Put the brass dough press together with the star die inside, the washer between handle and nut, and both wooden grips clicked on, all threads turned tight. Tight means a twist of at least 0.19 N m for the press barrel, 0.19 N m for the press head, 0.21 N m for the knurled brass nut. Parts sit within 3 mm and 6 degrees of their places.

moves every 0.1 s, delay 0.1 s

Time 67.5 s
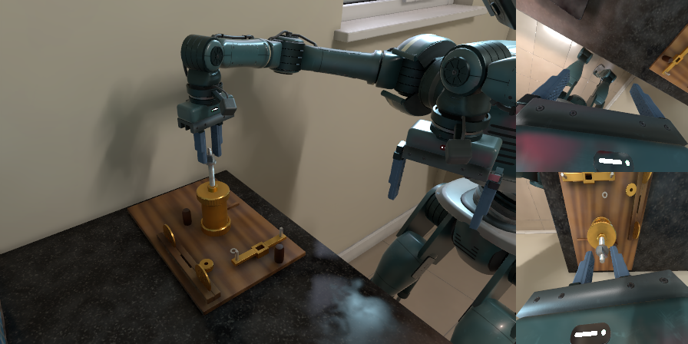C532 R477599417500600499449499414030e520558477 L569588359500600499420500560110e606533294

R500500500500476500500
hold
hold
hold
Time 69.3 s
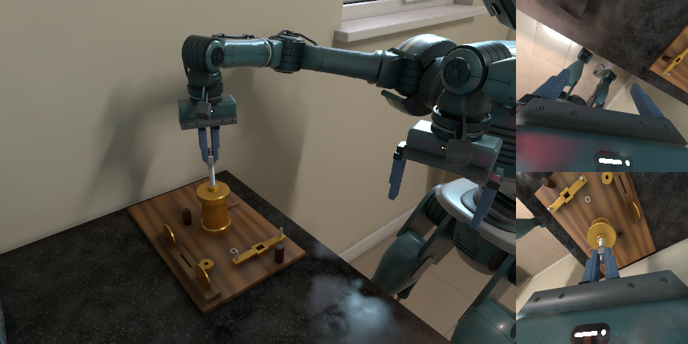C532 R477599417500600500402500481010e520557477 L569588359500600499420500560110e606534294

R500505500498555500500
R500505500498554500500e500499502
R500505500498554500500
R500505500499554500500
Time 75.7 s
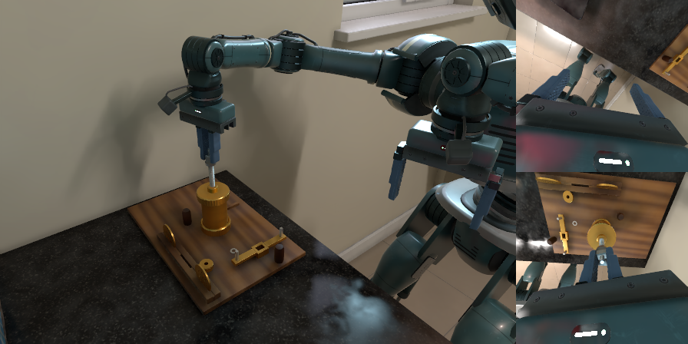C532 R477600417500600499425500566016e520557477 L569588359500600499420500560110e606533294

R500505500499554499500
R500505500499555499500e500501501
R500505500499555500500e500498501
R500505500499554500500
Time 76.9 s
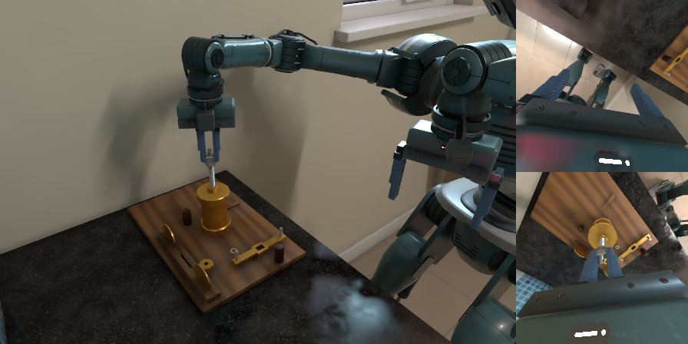C532 R477600417500600500599500489016e520557477 L569588359500600499420500560110e606533294

R500503500499524500500
R500500500499509500514
R500500500500500500500
R500500500500495500500
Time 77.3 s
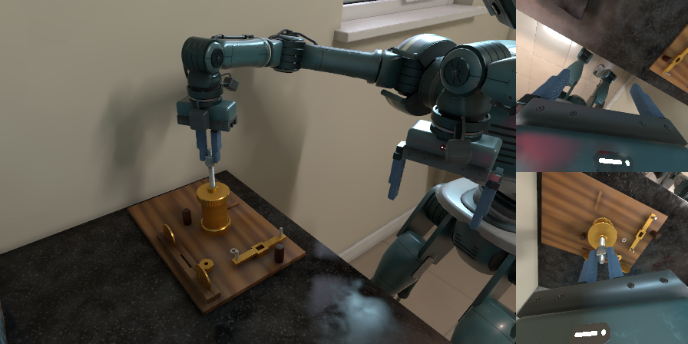C532 R477600417500600500595500468027e520557477 L569588359500600499420500560110e606533294

R500500500500484500500
R500500500500472500500
R500500500500462500500
R500500500500457500500e500498500
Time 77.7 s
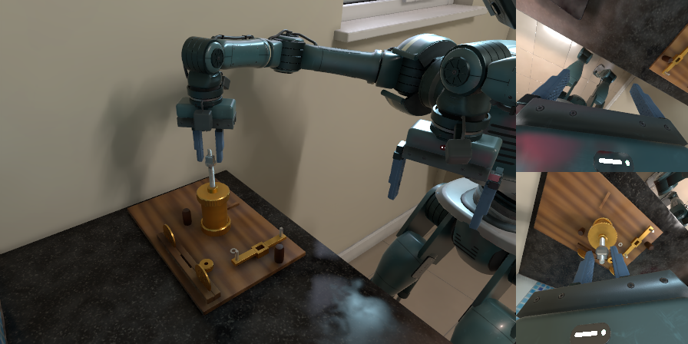C532 R477600417500600499600500506030e520558477 L569588359500600499420500560110e606533294

R500500500501455500500
R500499500501454500500
R500500500500454500500
R500501500500456500500
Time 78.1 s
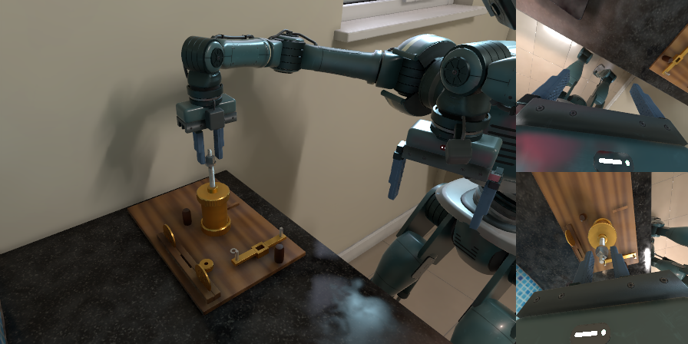C532 R477600417500600499579500562030e520557477 L569588359500600499420500560110e606533294

R500500500501460500500
R500499500501466500500e500497499
R500500500500479500500
hold
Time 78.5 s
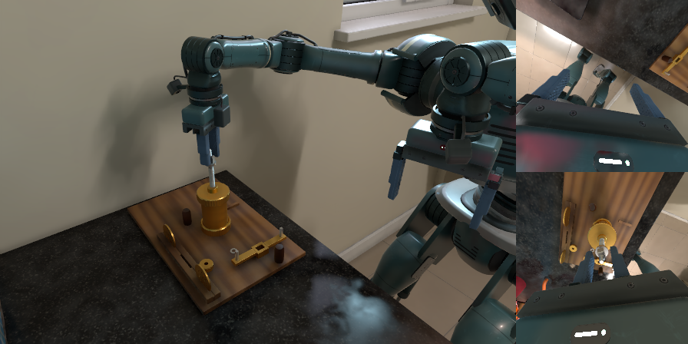C532 R477600417500600499533501595030e520557477 L569588359500600499420500560110e606533294

hold
hold
R500500499
R500500499500501500470
R500500500500499500500
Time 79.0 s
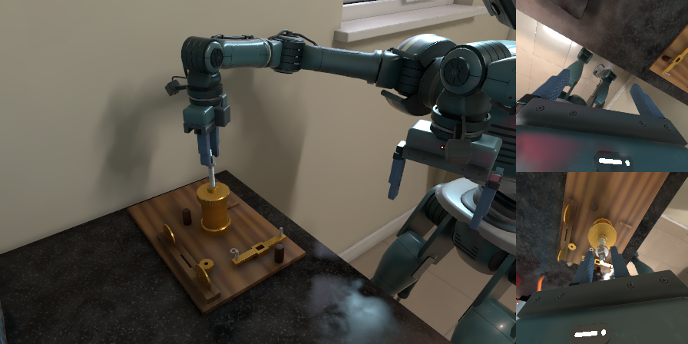C532 R477600417500600499532501595030e520557477 L569588359500600499420500560110e606533294

R500500500500498500500
hold
R500500500500504500500
R500501500500516500500
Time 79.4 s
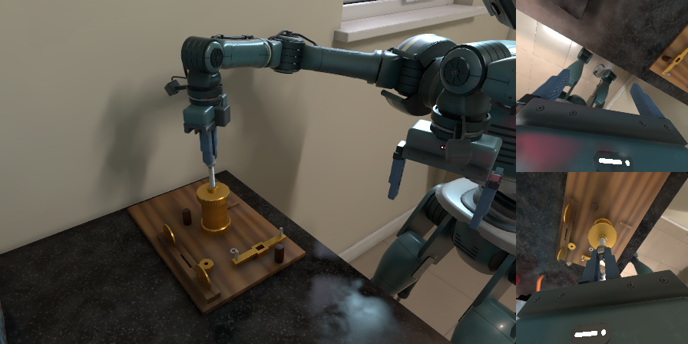C532 R477600417500600499532501595010e520557477 L569588359500600499420500560110e606533294

R500501500500528500500
R500502500500538500500
R500503500499543500500e500499501
R500503499499545500500
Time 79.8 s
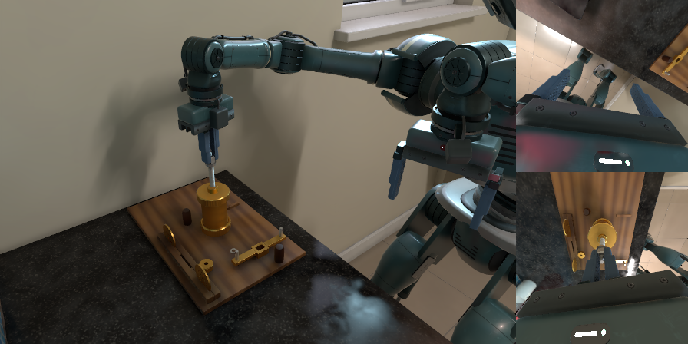C532 R477600417500600499576500565010e520557477 L569588359499600499420500560110e606533294

R500504499499546500500
R500505500499546500500
R500505500499546500500e500499501
R500506500499542500500
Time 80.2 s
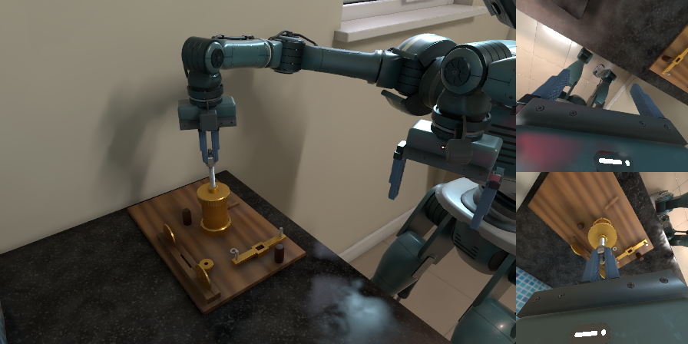C532 R477600417500600500599500510010e520558477 L569588359499600499420500560110e606533294

R499506499499534500500
R499506499499520500500
R499506500499507500500
hold
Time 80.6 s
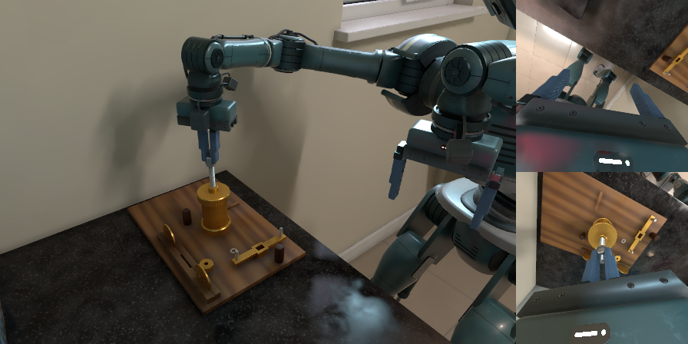C532 R477600417500600500595500470010e520557477 L569588359499600499420500560110e606533294

hold
R499503500
R500501500499501500520
R500500500
R500500500499501500500
hold
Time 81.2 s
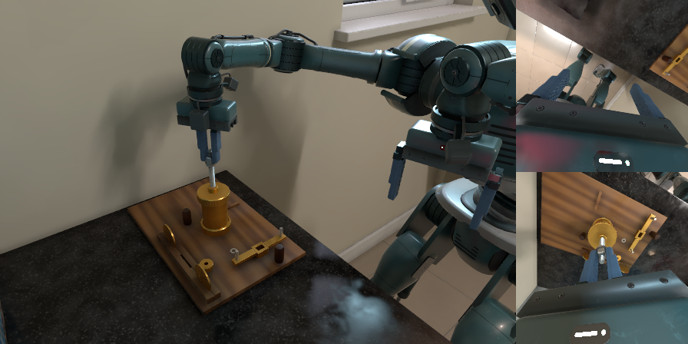C532 R477600417500600500595500469020e520557477 L569588359500600499420500560110e606533294

R500500500500499500500
R499496500
R500491500
R500483500500498500500
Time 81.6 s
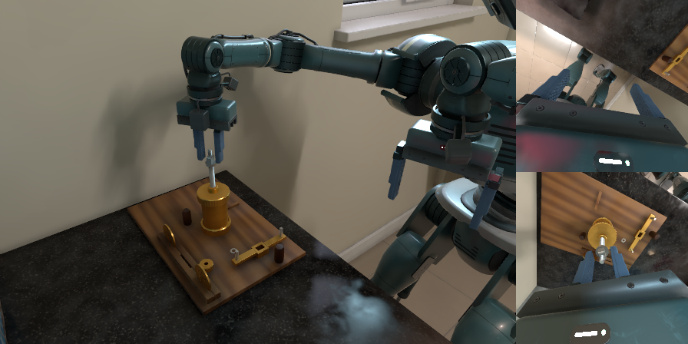C532 R477599417500600499595499469030e520557477 L569588359500600499420500560110e606533294

R500477499500494500500
R503472498500479500500
R507475495500464500504e501487495
R514495488501455501500e500496497
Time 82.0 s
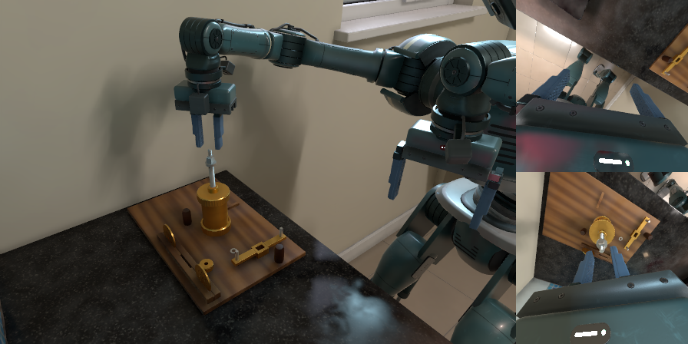C532 R478588416500600499600500491030e520551475 L569588359500600499420500560110e606533294

R521519481501451501500e498507498
R525532477501450500500
R527534477501451500500
R527533476501451500500
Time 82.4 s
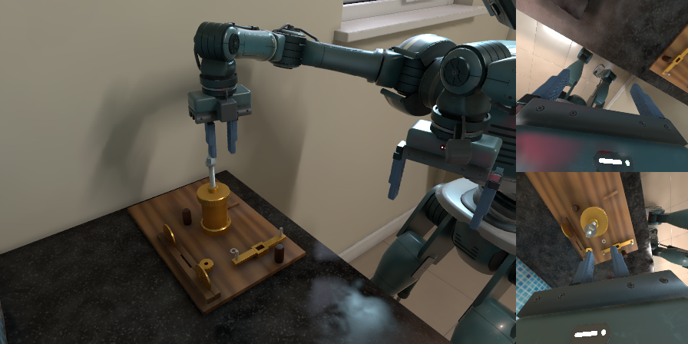C532 R486594409500600500585500552030e520555474 L569588359500600499420500560110e606533294

R526533477501451499500
R525534478501451499500e498515492
R523535480500451500500e498514491
R516536485500453500500e498514493
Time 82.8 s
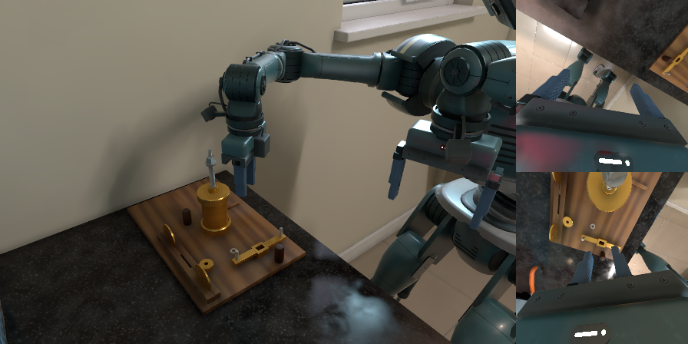C532 R498609399500600500527500596034e518562471 L569588359500600499420500560110e606533294

R510538491501455500500
R504536496501460500500
R501532499500466500500
R500523500500476500500
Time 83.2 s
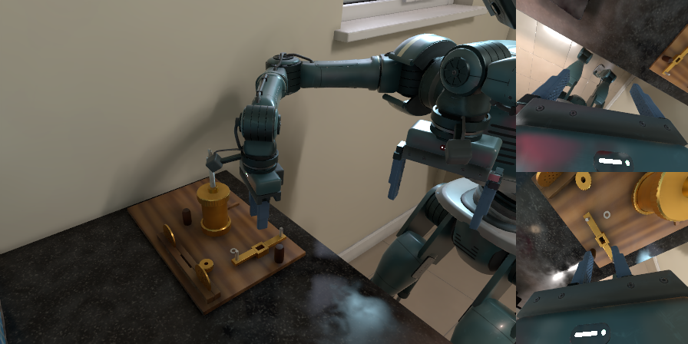C532 R503627395500600500456500590034e518570468 L569588359500600499420500560110e606533294

R500514500501485500500
R500506500500493500500
R500502500
hold
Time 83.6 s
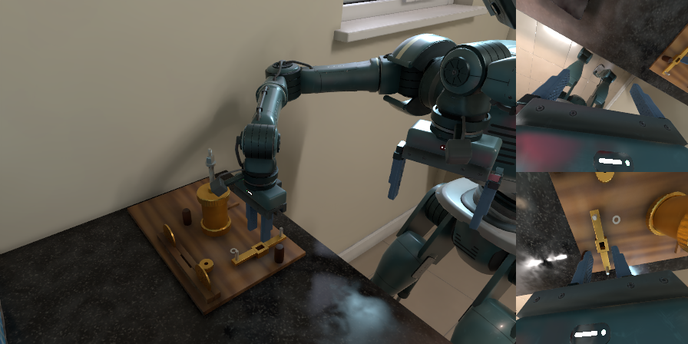C532 R503632395500600500439500579034e518572468 L569588359500600499420500560110e606533294

hold
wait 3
R499507500500501500500
R499514499500502499500
R500519499
